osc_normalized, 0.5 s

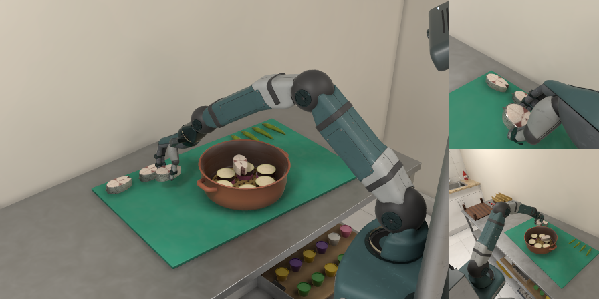R 749 -27 74, 10 23 -97, 92 -38 0, 38, tips 15 13 125, 21 66 126, 4 67 126. Base. Camera -178 1218 1080, 43 -74 -52, -86 -50 0

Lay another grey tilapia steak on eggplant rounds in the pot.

[-0.516, -0.169, 0.423, -0.006, -0.003, -0.087, 0.51, 0.000, 0.000, 0.000, 0.000, 0.000, 0.000, 0.000, 0.000, 0.000, 0.000, 0.000, 0.000]
